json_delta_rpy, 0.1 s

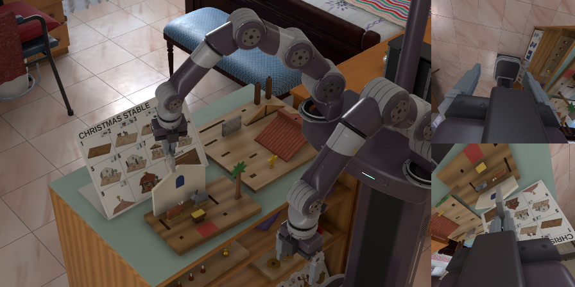R 454 -426 286, -9 -19 -98, 92 -40 -1, 9. L 510 144 293, 0 0 -100, 0 -100 0, 94. Base. Camera 1380 829 1523, -52 -59 -62, -75 66 0

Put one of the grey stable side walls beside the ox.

{"right": {"position": {"x": 13.6, "y": 8.1, "z": -12.9}, "rotation": {"roll": 0.1, "pitch": 0.1, "yaw": 3.4}, "grip": 0.00}, "left": {"position": {"x": -0.1, "y": 0.4, "z": 0.1}}}
